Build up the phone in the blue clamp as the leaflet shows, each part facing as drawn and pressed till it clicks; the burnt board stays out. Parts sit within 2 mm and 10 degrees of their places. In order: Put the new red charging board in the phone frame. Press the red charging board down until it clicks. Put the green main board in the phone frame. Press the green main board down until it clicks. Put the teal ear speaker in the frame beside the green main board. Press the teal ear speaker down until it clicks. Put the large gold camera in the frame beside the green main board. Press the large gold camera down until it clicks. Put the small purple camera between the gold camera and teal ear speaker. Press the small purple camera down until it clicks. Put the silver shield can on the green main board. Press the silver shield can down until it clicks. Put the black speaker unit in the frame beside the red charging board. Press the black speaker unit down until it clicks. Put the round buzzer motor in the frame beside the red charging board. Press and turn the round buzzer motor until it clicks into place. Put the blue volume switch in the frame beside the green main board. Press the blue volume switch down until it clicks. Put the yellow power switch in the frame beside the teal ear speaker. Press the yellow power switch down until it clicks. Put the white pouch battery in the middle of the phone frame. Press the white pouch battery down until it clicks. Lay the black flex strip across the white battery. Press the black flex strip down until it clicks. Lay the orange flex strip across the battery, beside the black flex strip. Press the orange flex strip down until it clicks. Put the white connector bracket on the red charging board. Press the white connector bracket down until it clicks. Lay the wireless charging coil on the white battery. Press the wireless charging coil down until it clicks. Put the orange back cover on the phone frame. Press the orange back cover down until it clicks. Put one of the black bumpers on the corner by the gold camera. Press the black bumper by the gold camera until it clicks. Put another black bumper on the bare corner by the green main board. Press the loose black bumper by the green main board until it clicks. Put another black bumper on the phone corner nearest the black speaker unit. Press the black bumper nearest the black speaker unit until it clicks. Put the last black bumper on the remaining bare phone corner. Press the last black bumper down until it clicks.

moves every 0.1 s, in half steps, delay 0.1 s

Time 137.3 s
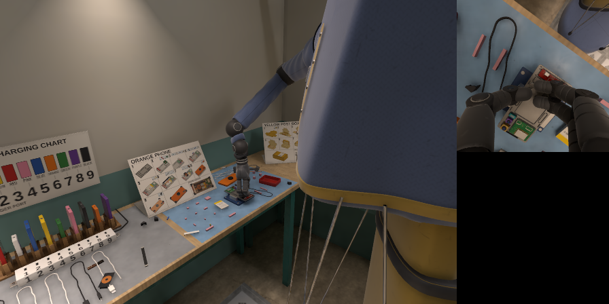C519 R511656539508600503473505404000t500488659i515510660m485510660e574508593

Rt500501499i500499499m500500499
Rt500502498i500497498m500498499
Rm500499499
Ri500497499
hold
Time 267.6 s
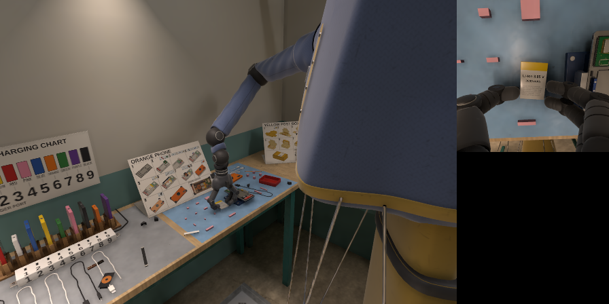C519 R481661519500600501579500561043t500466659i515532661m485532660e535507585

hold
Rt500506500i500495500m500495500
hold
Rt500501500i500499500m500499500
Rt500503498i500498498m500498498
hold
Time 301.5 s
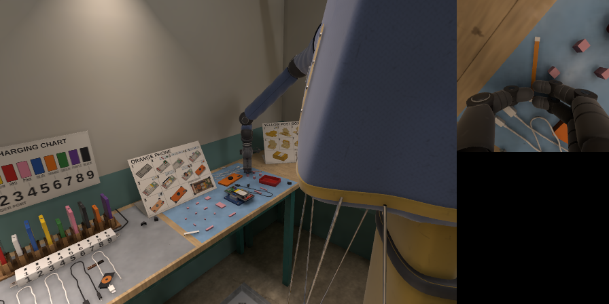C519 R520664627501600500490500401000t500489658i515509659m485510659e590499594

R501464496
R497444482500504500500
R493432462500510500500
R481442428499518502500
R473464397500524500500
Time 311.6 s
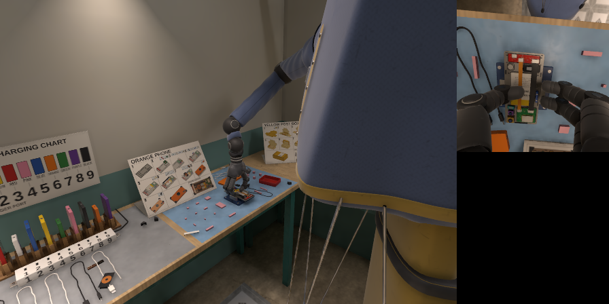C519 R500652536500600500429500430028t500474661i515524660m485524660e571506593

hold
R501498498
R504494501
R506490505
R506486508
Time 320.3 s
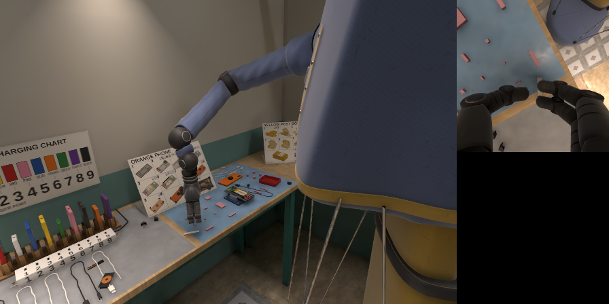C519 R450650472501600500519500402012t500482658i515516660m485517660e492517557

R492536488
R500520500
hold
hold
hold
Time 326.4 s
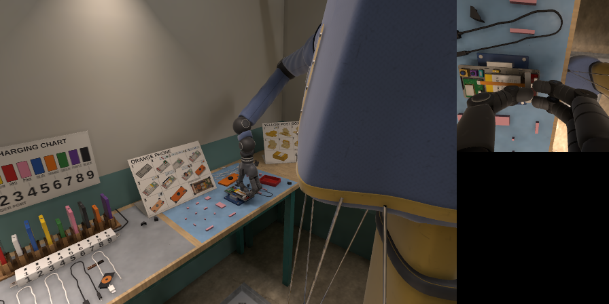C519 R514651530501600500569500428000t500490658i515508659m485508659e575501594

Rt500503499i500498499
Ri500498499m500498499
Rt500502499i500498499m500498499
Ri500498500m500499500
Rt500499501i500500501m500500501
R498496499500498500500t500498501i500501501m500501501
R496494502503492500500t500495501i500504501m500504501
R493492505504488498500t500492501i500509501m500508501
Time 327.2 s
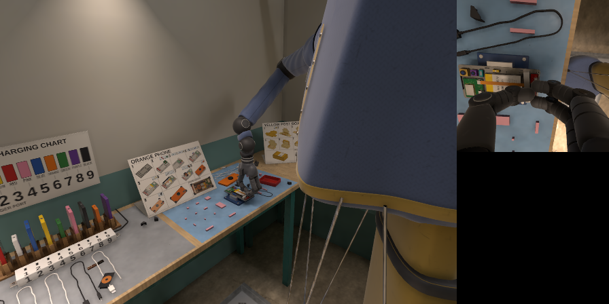C519 R513651530501600500570500429000t500491658i515507659m485507659e574501594

R492494506504486498500t500492501i500509501m500509501
R493496505501488498500i500507500
hold
hold
hold
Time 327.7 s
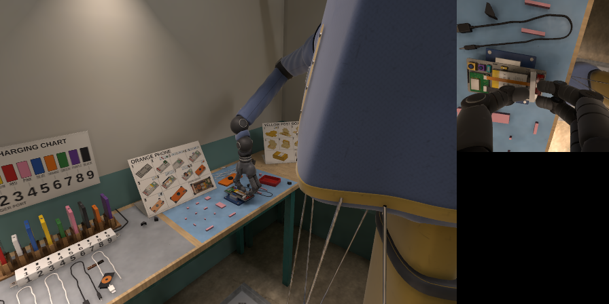C519 R512650531502600502576500435012t500482659i515517660m485516661e572501594

hold
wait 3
R501500498
R501504498
R500508497
R500508497
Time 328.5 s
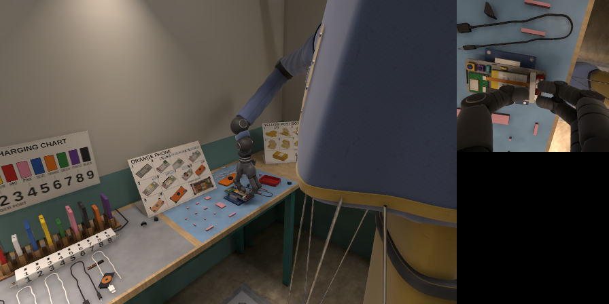C519 R512652531502600502576500435012t500482659i515517660m485516661e572502594

R500508497500498500500
R501506498
R501506498
hold
hold
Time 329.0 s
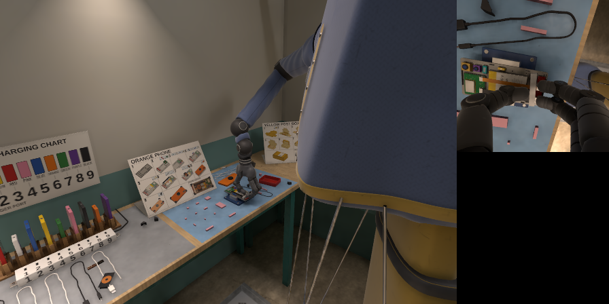C519 R511654531502600502577500436012t500482659i515517660m485516661e571503593

hold
Rt500506500i500495500m500494500
hold
Rt500506500i500495500m500494500
Rt500504500i500495500m500494500
Rt500501498i500499499m500498498
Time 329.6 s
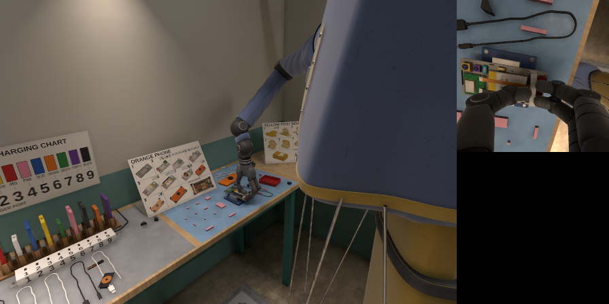C519 R511654531502600502577500436003t500487660i515513661m485512662e571503594

Rt500502497i500498498m500497497
Rt500505495i500497497m500496496
Rm500496498
hold
hold
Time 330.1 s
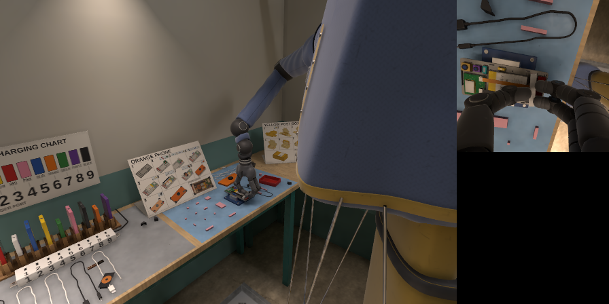C519 R511654531502600502577500436003t500486659i515512660m485511660e571503593

R504488495500506500500
R505480494499512502500
R509480489499516502500
R512488486499514502500
R508494488499508502500
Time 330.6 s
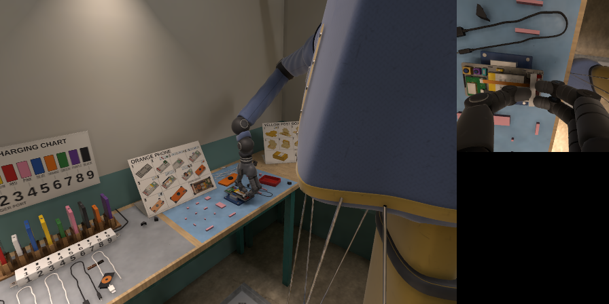C519 R513651530501600501571500429003t500486659i515512660m485511660e574502594

hold
hold
hold
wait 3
R501506498500502500500
R503512500
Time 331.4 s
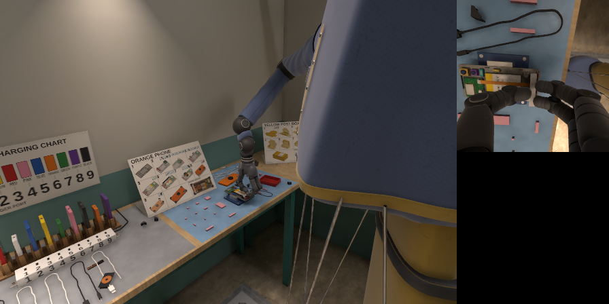C519 R513652530501600500569500428003t500486659i515512660m485511660e574502594

R503510500
hold
R500498497500500503500
hold
hold
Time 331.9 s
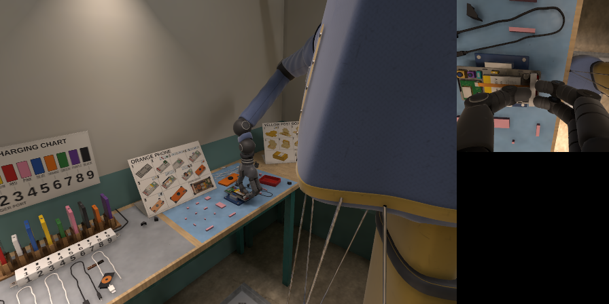C519 R513653530500600500569500428003t500486659i515512660m485511660e575503594

R501498498t500505497i500497499
R500500497t500504498m500497499
R500502497i500498500
R500502497t500503498m500498499
R501500498
hold
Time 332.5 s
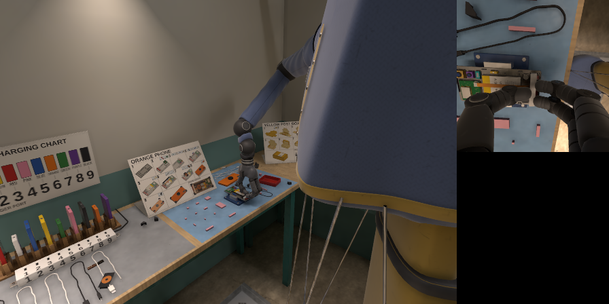C519 R513654530500600500569500428003t500486659i515513660m485512661e575503594

Ri500499499
hold
Rt500502499m500499499
Rt500501500i500499500m500499500
Rt500499500i500501500m500501500
Rt500497500i500502500m500502500
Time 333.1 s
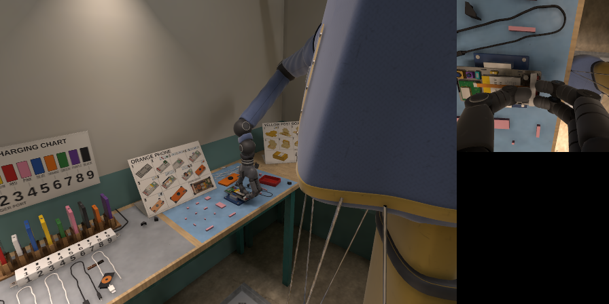C519 R513654530500600500569500428003t500487659i515512660m485512661e575503594

Rt500495500i500504500m500504500
Rm500505500
Rt500498500m500503500
hold
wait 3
R501492496
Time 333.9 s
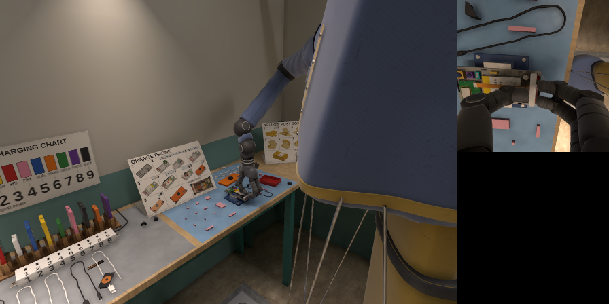C519 R513654530500600500569500428012t500482659i515516660m485516661e575503594

R504488495
R511490488
R516494482
R514498481500500497500e494500500
R511500488e492496501
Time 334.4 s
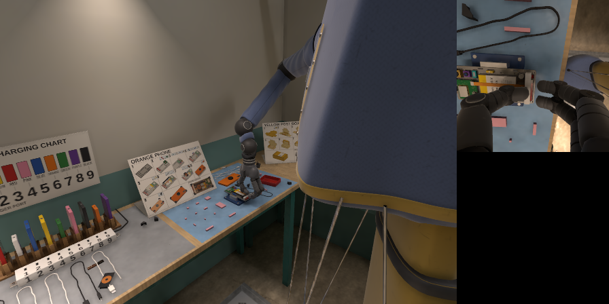C519 R516653527500600500569500428012t500482659i515516660m485516661e575503594

R504502493e497500500
R503504497e503502500
hold
hold
hold
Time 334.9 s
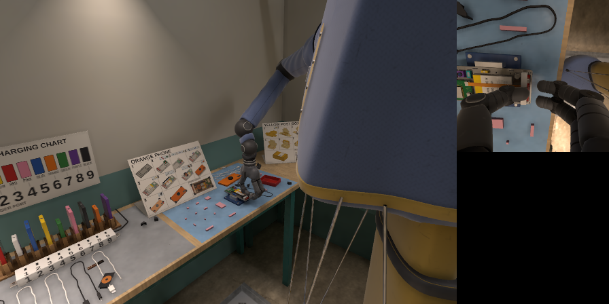C519 R516654527501600500569499428012t500482658i515516660m485516661e574503594

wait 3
R503504497
R503508497
R503512497t500500501
R503516497
R503516497t500499503
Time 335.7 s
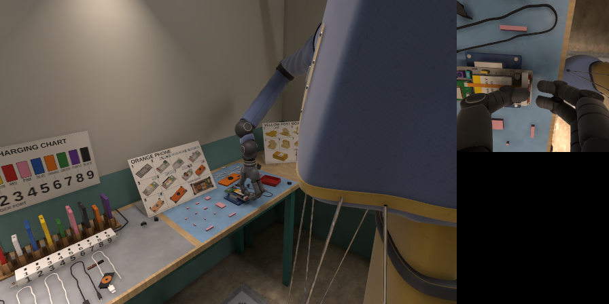C519 R516655527500600500569500428010t500483656i515516660m485516661e573503593

R504512495
R505504494t500498506
R505496494
R505486494t500497506
R504480495
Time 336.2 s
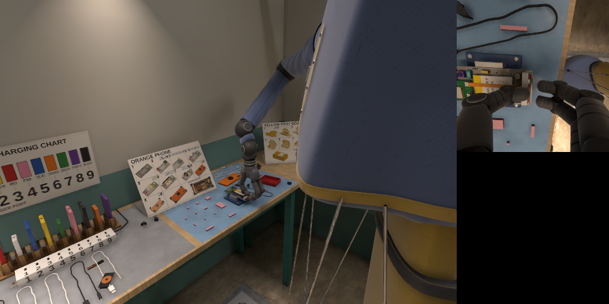C519 R516654527500600500569500428011t500483660i515516660m485516661e574503594

R503484497
Rt500500499
Rt500501498
Rt500501498
R498496496t500497498i500503500m500503500
R489490488t500488499i500512500m500512500
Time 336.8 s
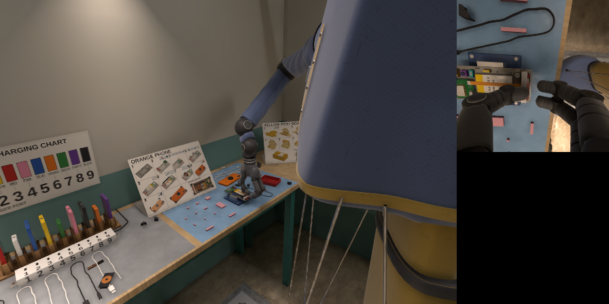C519 R516652527501600500569499428013t500481659i515517660m485517661e575502594

R474484475
R453486456500496500500
R432490438500492500500e403514486
R416494423500488500500e374516477
R404494416503486500500
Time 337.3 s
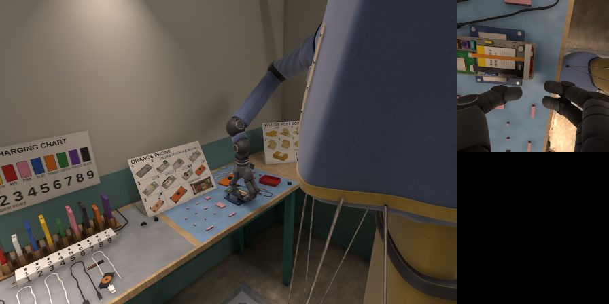C519 R502650515501600499572499431036t500470659i515528660m485528661e554505591

R399494409502482501500
R400494407500480500500
R402496409500478500500e369518443
R401494410500480500500e370510436
R401494410500480500500e378508433
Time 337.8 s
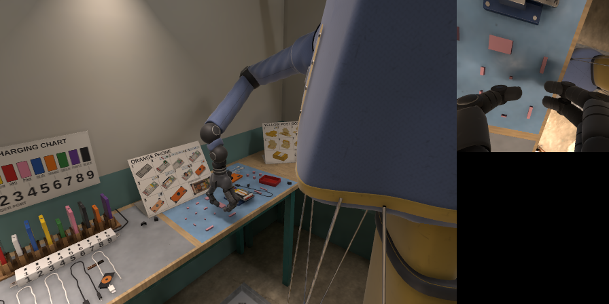C519 R476649492501600500583499445036t500470659i515528660m485528661e517510577

R401494410500480500500e389512429
R401496410500478500500e395508426
R401494410502478501500
R402494411502480501500
R402494411500480503500
